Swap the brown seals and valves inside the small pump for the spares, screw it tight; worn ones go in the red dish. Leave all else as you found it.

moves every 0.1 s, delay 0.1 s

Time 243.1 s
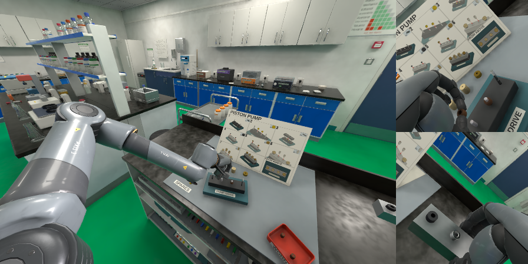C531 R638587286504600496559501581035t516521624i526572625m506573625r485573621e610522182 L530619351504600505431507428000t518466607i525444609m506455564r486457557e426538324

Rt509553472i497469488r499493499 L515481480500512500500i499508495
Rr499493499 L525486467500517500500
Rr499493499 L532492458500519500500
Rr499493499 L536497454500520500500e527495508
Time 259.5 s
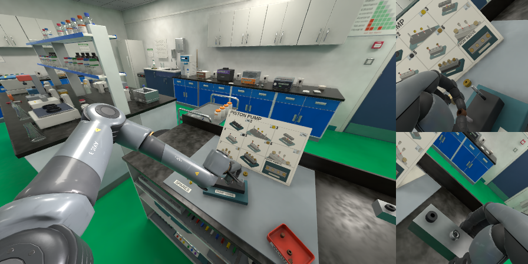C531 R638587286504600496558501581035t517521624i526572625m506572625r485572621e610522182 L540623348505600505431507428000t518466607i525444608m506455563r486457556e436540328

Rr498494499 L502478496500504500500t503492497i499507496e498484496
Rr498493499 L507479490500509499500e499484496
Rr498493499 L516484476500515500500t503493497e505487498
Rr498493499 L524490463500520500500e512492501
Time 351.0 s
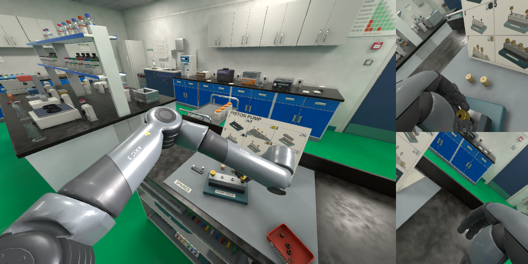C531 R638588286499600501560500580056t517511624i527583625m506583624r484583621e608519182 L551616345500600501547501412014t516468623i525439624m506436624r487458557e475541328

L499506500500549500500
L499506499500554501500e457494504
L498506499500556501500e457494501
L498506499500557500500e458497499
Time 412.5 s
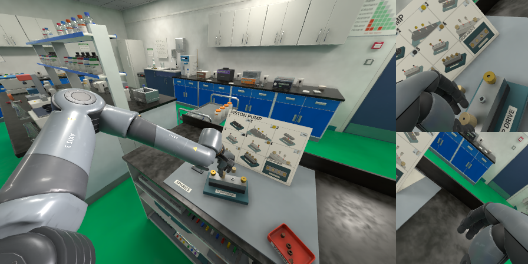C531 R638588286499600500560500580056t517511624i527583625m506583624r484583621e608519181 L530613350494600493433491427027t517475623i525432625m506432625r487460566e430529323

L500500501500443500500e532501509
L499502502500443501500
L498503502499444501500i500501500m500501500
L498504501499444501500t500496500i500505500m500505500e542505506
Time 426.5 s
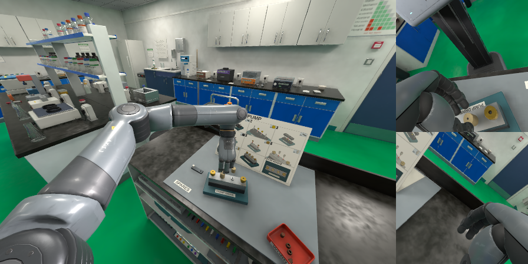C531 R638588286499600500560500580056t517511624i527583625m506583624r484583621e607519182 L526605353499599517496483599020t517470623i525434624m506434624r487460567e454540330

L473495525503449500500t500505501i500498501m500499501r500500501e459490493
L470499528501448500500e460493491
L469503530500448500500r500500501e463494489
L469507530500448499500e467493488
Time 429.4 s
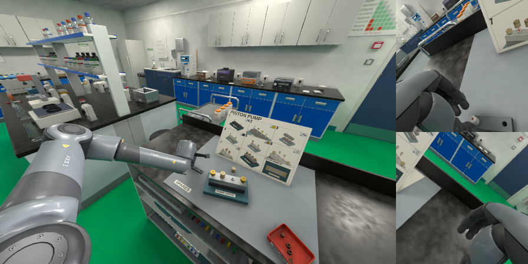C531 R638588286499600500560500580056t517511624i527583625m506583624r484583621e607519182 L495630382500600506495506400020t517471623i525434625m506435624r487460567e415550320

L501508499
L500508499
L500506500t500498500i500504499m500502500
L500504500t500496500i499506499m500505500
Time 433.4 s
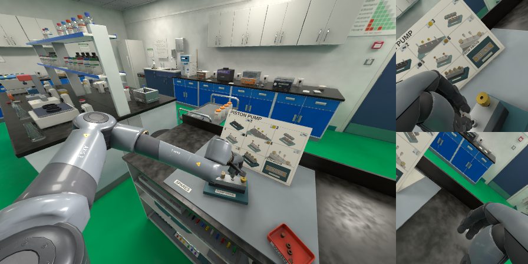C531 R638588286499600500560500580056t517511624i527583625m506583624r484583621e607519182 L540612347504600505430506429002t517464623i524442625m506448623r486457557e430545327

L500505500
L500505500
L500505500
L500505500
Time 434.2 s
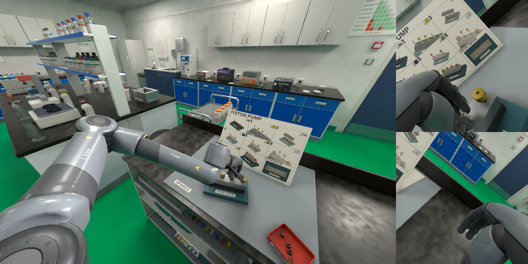C531 R638588286499600500560500580056t517511624i527583625m506583624r484583621e607519182 L540616347505600504429507429002t517464624i524443625m506449623r486457557e430548327

hold
Lt501497499i500503499m500501500
L500501500t499500500i500501500m500501500
Lt500501500i500499500m500499500
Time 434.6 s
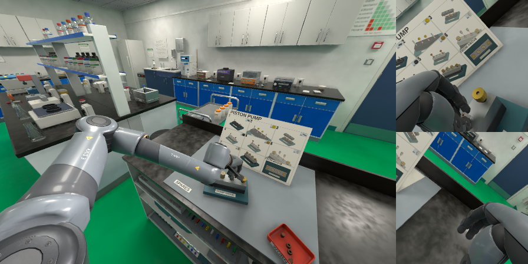C531 R638588286499600500560500580056t517511624i527583625m506583624r484583621e607519182 L540616347506600504429507429002t517464624i524442625m506449623r486457557e430548327

Lt500501500i500498500m500498500
Lt500502500i500497500m500497500
Lt500503500i500497500m500496500
Lt500506500i501495500m500489501r500501504
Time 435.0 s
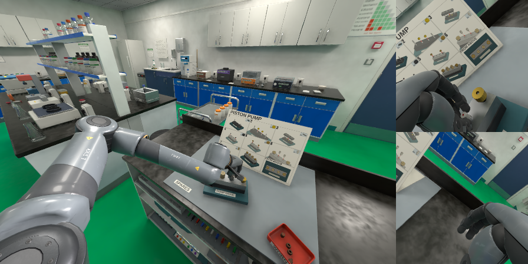C531 R638588286499600500560500580056t517511624i527583625m506583624r484583621e607519182 L540616347506600504429507429006t517466624i525440625m506447623r486457557e430548327

Lt500504500r500501505
Lm500493501r500501505
L500499500r500501505
L500493500r500501504
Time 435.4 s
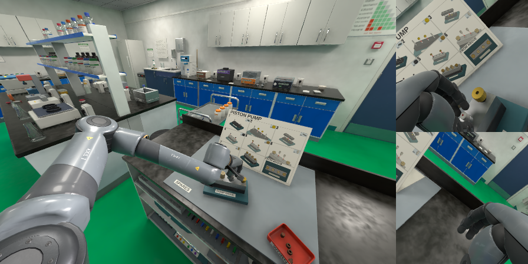C531 R638588286499600500560500580056t517511624i527583625m506583624r484583621e607519182 L540616347506600504429507429019t517471624i525435625m506437624r487458561e430548327

L500484500t500501500i500499500m500499500r500501504
L501478501500499500500t500505500i500495500m500494500
L502477503e502485499
L505482514499499502500t500504500
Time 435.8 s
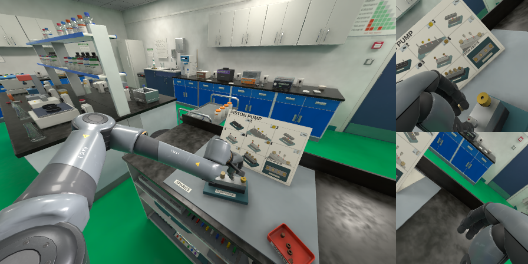C531 R638588286499600500560500580056t517511624i527583625m506583624r484583621e607519182 L540611347505600505430507429022t517472624i525434625m506434624r487459566e430545327

L510491528497498503500
L515504540496498503500
L518513548497498502500
L516525544497498502500e532511507
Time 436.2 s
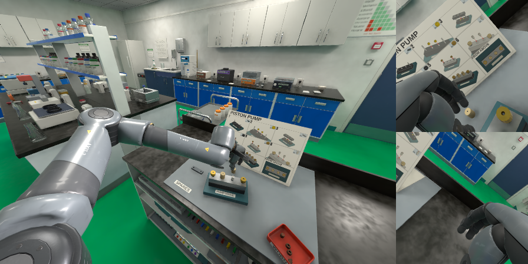C531 R638589286499600500560500580056t517511624i527583625m506583624r484583621e608519182 L545608358501600501431502427030t517476624i526430625m506430624r487459567e437543329

L513534535497497503500
L509533524498497503500
L504529513498498502500
L501522505498498502500
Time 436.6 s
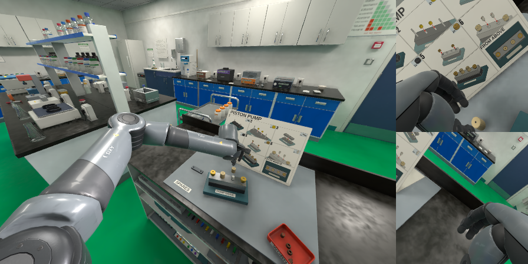C531 R638588286499600500560500580056t517511624i527583625m506583624r484583621e607519182 L551620373497600495434494425030t517476624i526430625m506430624r487459567e450548331

L500516502
L500508501
hold
hold
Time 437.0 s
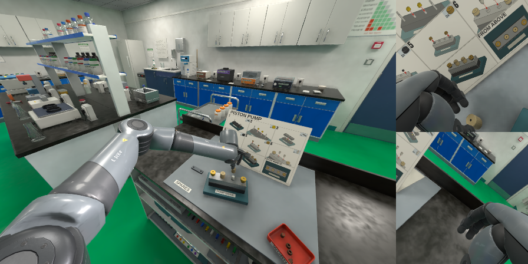C531 R638588286499600500560500580056t517511624i527583625m506583624r484583621e607519182 L551627375495600493436492424030t517476624i526430625m506430624r487459567e453552331

hold
hold
L500506499499499501500
L500511498
L500515499
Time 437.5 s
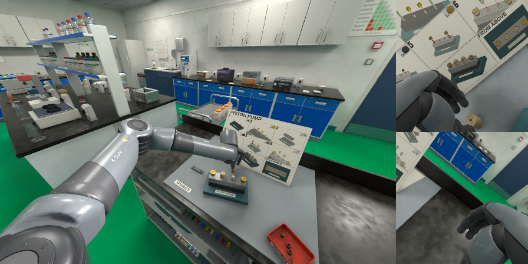C531 R638588286499600500560500580056t517511624i527583625m506583624r484583621e607519182 L551628375495600493436491424030t517476624i526430625m506430624r487459567e454553331

L500515500t500496500i500503500m500502500
L500511500t500493500i499505500m500504500
L500507500i499505500
Lt500495500i499506500m500504501
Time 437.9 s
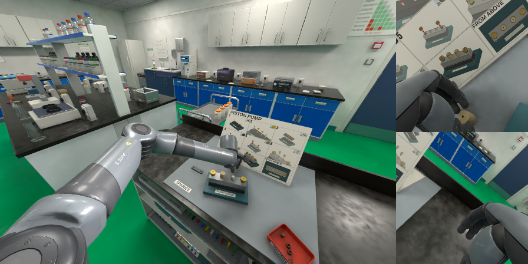C531 R638588286499600500560500580056t517511624i527583625m506583624r484583621e607519182 L551634374494600493436491424024t517473624i525433625m506432624r487459567e455556331

L500501500t500495500i499506500m500504501e501498500
Li499506500m500505500e501497500
Lt500500499i500500499m500506499
Lt501494498i500504498m500503498
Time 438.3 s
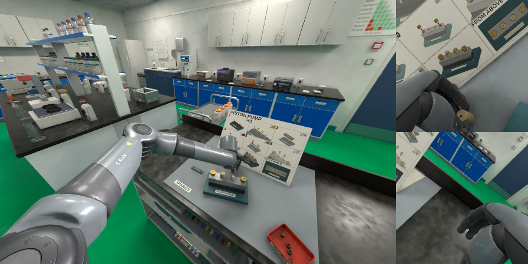C531 R638588286499600500560500580056t517511624i527583625m506583624r484583621e607519182 L551635374494600493436491424016t516469624i525438626m506436625r487459567e455556331

Lt502486496i499507498m500504498r500500497
L500498500500499500500t502484495m500504497
L500492500500495500500t501485496i499508498m500505498r500500497
L500483499500490500500t501487496m500506498r500500497
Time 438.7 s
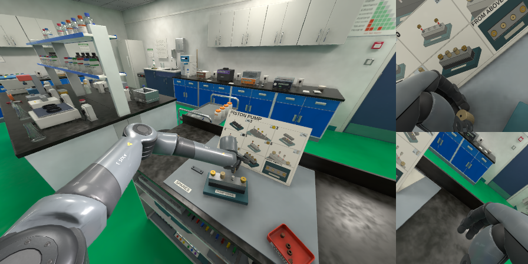C531 R638588286499600500560500580056t517511624i527583625m506583624r484583621e607519182 L551635374494600493436491423014t517468624i525439625m506437625r487459565e455556331

L499470497500483500500r500500497
L498459494500476500500t502487496i499509497m500507497r500500497e500480500
Re500501500 L495453486500472500500t502486496r500500497e500474499
L492454477500472501500t502484495i499510497m500508497e500475498
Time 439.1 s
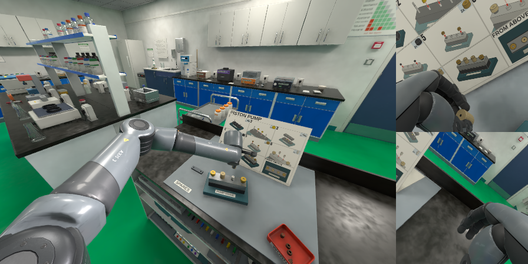C531 R638589286499600500560500580056t517511624i527583625m506583624r484583621e608519182 L551624373497600492458491410013t516467623i525438625m506437625r487459561e455551331

L487462467499471501500t503482494i499511496m500509496r500499497e496478497
L485470460499471500500m500509497
L484484458499472501500
L485496463499475502500m500508497r500499499
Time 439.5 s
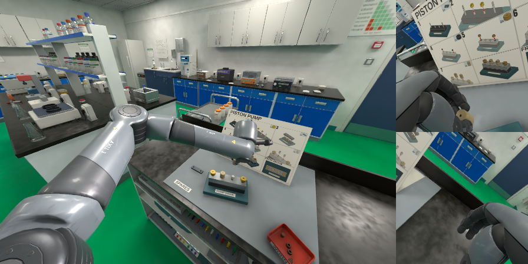C531 R638588286499600500560500580056t517511624i527583625m506583624r484583621e607519182 L545605360501600491500491400013t516468623i525439625m506437624r487459557e453540330

L490505472499482501500
L494510483499490501500
L496512492499495501500
L498511497
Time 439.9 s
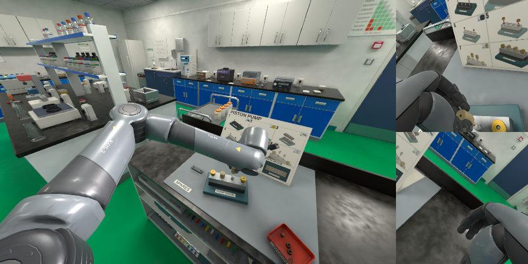C531 R638588286499600500560500580056t517511624i527583625m506583624r484583621e607519182 L540606348503600492527491404013t516468623i525439625m506437625r486458557e454540330

hold
hold
L501500500
hold
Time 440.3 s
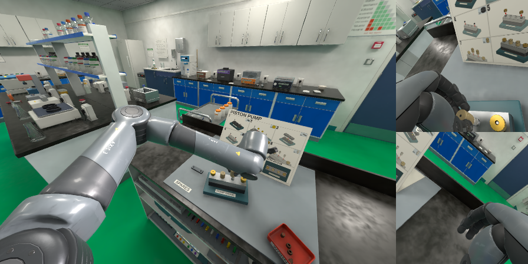C531 R638588286499600500560500580056t517511624i527583625m506583624r484583621e607519182 L540609348502600491529491405013t516468623i525439625m506437625r486458557e455542330

hold
L501501500500501500500
L502503501e502499500
L502505501501501500500e503499500
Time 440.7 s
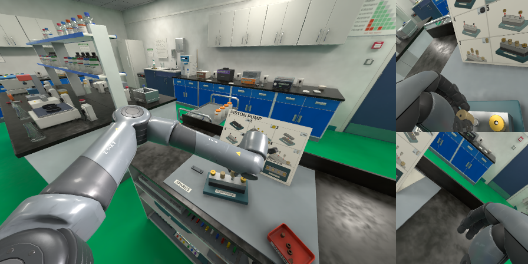C531 R638588286499600500560500580056t517511624i527583625m506583624r484583621e607519182 L540609348502600491528491404013t516468623i525439625m506437625r486458557e455542330

L501506500
L500508500
L499508500
L499507500
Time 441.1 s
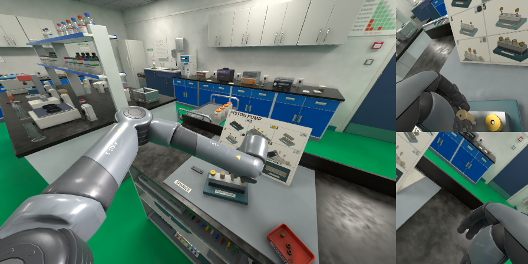C531 R638588286499600500560500580056t517511624i527583625m506583624r484583621e607519182 L541612348502600492527492404013t516468623i525439625m506437625r486458557e456543331

L500506500
L500505500
L500504500
hold
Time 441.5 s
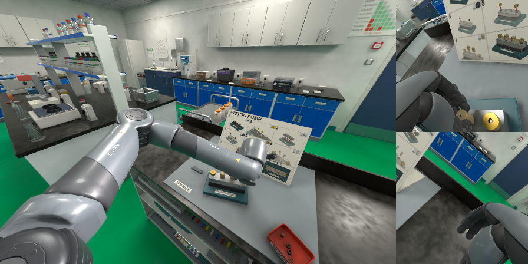C531 R638588286499600500560500580056t517511624i527583625m506583624r484583621e607519182 L541615348502600492527492404013t516468623i525439625m506438625r486458557e456544331

L500504501
hold
Lt502481494i499508498
L500503501499502500500
L500503501499512500500
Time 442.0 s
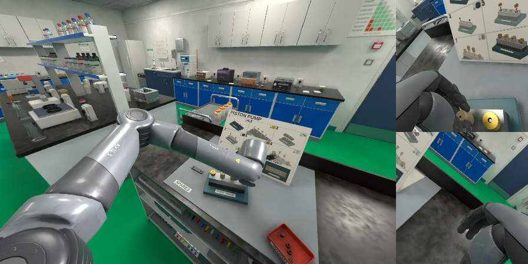C531 R638588286499600500560500580056t517511624i527583625m506583624r484583621e608519182 L541615348502600493527492404013t516469624i525441624m506438624r486458557e456544331

L500503501499525500500
L501503500500540500500e474494498
L501503500500551500500
L501502499500555500500
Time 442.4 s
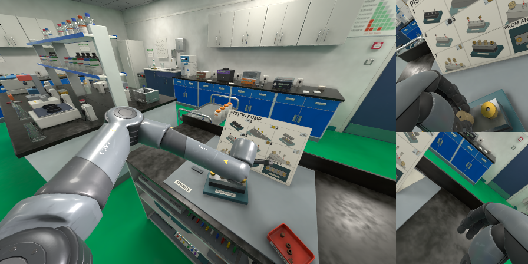C531 R638588286499600500560500580056t517511624i527583625m506583624r484583621e608519182 L541615348499600492492492401013t516469624i525441624m506438624r486458557e449543331

L501502499500555500500e469495494
L501502500500551500500
L502501500500548499500e488488495
L502500500500545499500
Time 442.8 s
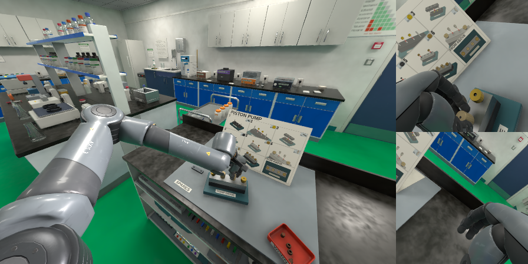C531 R639588286499600500560500580056t517511624i527583625m506583624r484583621e608519182 L541615347492600495423491436013t516469624i525441625m506439624r486458557e437540328

L501500501500542500500
L501500501500540500500
L501501501500539500500e511505504
L501501501500539499500t502479493m500505498
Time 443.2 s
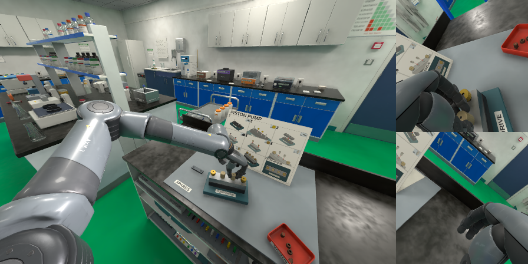C531 R638588286499600500560500580056t517511624i527583625m506583624r484583621e608519182 L541615346490600501401490502013t517469624i525441625m506439624r486458557e437538328

L501501501500540500500
L500501501500547500500e525520507
L500502501500553500500
L500502500500555500500
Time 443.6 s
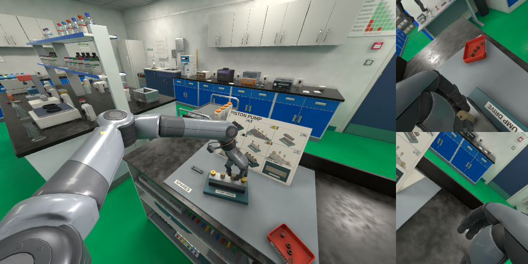C531 R639588286500600500560500580056t517511624i527583625m506583624r484583621e608519182 L540615347492600505417491555013t517469624i525440625m506439624r486458557e444545330

L500502500500556500500e544513501
L500502500500556501500
L500502500500556501500
L500503500500555501500e541504493
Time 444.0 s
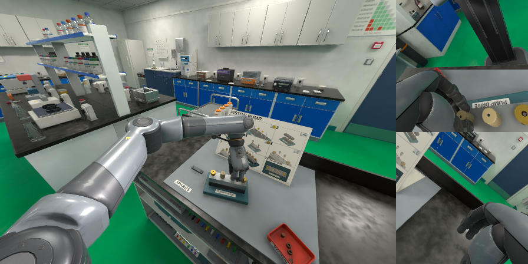C531 R638588286500600500560500580056t517511624i527583625m506583624r484583621e607519182 L539615347500600509495491599013t517468624i525440625m506438624r486458557e461550331

L500503500501554500500t500485496i500506498m500505499
L500503500501546500500t500495499i500502500m500502500
L500503500500533501500t500501500i500499500m500499500
L500503499500519501500t500501500i500499500m500498500e509498498
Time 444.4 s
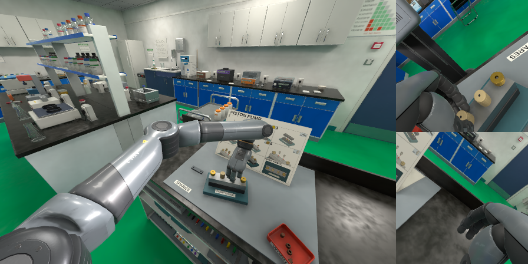C531 R638588286499600500560500580056t517511624i527583625m506583624r484583621e607519182 L539615348506600507561491579014t517470624i525440625m506439624r486458557e474552328

L500502499t500501500i500498500m500497500
Lt500501500i500498500m500497500
Lt500504500i501493500m500495500r500501502
Lt500504499m500497500r500501505
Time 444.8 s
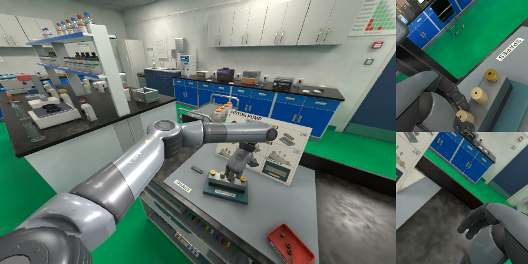C531 R638588286499600500560500580056t517511624i527583625m506583624r484583621e607519182 L539615348506600506569492572020t518472624i525437625m506435624r486458557e476551327

L500500500t499503499m500498500r500501505
L500500500500499500500t499500499r500501506
L500500500500488500500t500499500r500501505
L500499500500474500500r500501504
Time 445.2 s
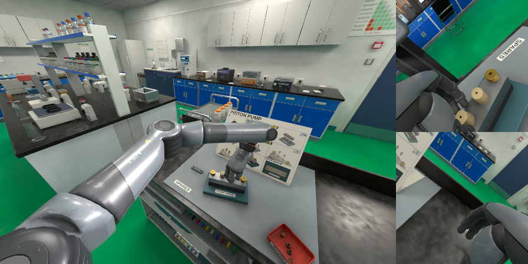C531 R638588286499600500560500580056t517511624i527583625m506583624r484583621e607519182 L539615348505600507567491573027t517475623i525431625m506432624r487459563e476551328

L499498499500461500500e482500504
L500497499500451500500r500500501
L501497499499446499500e466494507
L501496499499446499500
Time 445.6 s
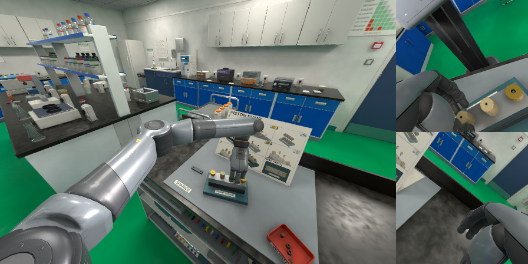C531 R638588286499600500560500580056t517511624i527583625m506583624r484583621e607519182 L539615347500600509511491599026t517474623i525431625m506432624r487460566e469552330

L501496500500446499500
L502497499500446499500e457489501
L502498499499446499500
L502498500499446499500
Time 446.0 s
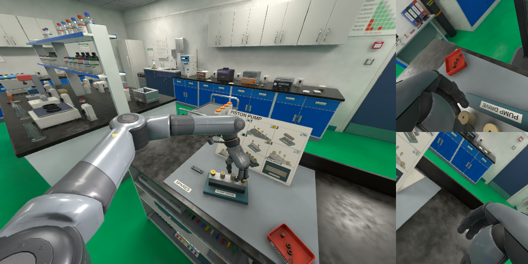C531 R638588286499600500560500580056t517511624i527583625m506583624r484583621e607519182 L540614347493599507435490575026t517474623i525431625m506432624r487460566e452548331

L502499500500450499500e473475493
L502499500500455499500e482467491
L501499500500459499500
L501499500500461499500
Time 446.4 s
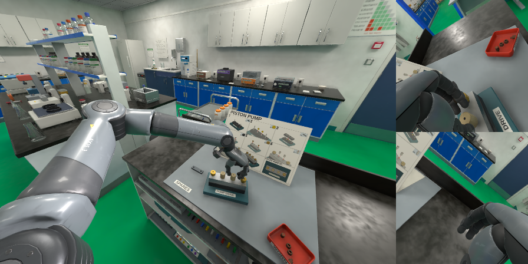C531 R638588286499600500560500580056t517511624i527583625m506583624r484583621e607519182 L541614347490599501401490513026t517474623i525431625m506432624r487460566e440537328

L501499500500463499500
L500501499500462500500e493509501
L499502500500456500500e491527505
L499502502500451500500
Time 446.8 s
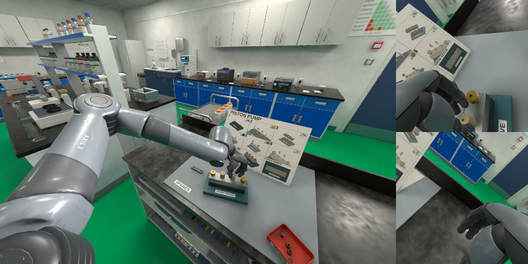C531 R638588286499600500560500580056t517511624i527583625m506583624r484583621e607519182 L541614346491599496411490455026t517474623i525431625m506432624r487460566e437533327

L500501502500449500500
L500502502500446500500t500497500i500505499m500503500
L500503501500445500500t500496500i499507499m500505500
L499503501500448500500t500496500e537503504
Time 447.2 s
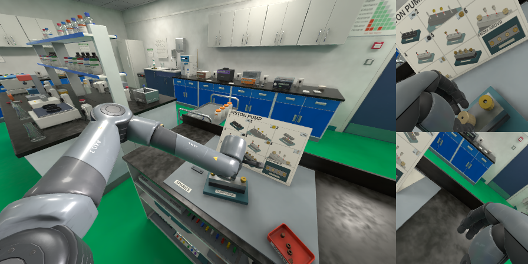C531 R638588286499600500560500580056t517511624i527583625m506583624r484583621e607519182 L541614347497600491469491405023t517473623i525434625m506434624r487460566e442540329

L498502501500457501500t500496500i500504500m500505500
L498500501500468501500t500501500i500503500m500505500
L499500500500483501500i500504500m500502500
L500500500500495501500t500498499i500499500
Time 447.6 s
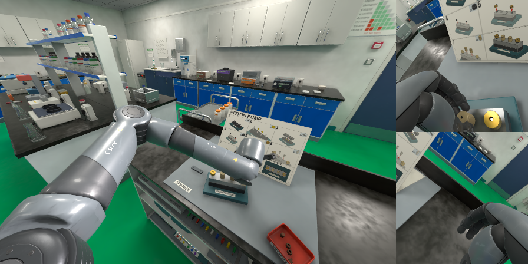C531 R638588286499600500560500580056t517511624i527583625m506583624r484583621e607519182 L540615348503600492526491404017t517472624i525439624m506438625r487460566e455542330

L500500499t501490498i500501499m500503498r500500499
Lt501483496i500505498m500507497r500500497
Lt502481494i499508497m500509496
Lr500500497
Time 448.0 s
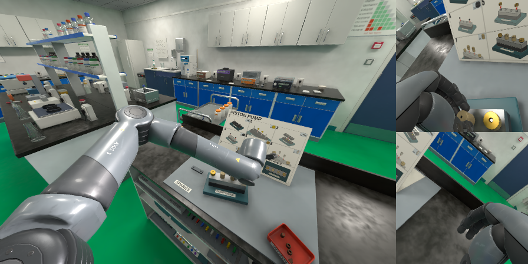C531 R638588286499600500560500580056t517511624i527583625m506583624r484583621e607519182 L541615348502600492527492404014t517469623i525440624m506438625r487460564e456542330

L499500501t501483495m500510496r500500497
L498500501r500500497
Lm500509496r500500497
hold
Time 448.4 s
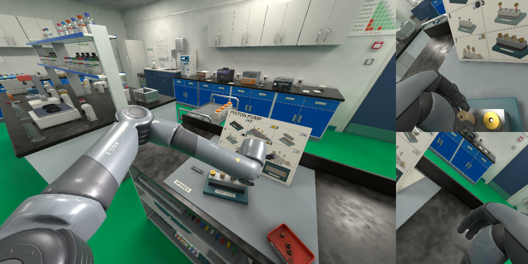C531 R638588286499600500560500580056t517511624i527583625m506583624r484583621e607519182 L540615348502600492527492404013t517469623i525440624m506439624r487460561e456542330

Lr500499497
hold
L499500500500508500500
L500500500500523500500r500499499
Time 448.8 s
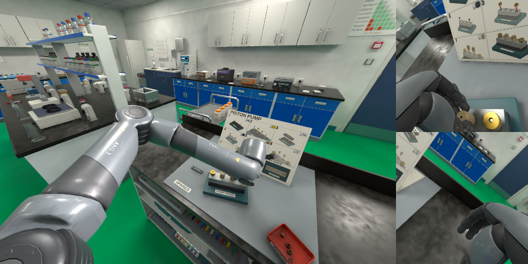C531 R638588286499600500560500580056t517511624i527583625m506583624r484583621e607519182 L540615348502600492525492404013t517469623i525440624m506439624r487459558e456542330

L500500500500537500500e474494498
L500499499500548500500
L501499499500553500500
L501499498500554499500e468495494
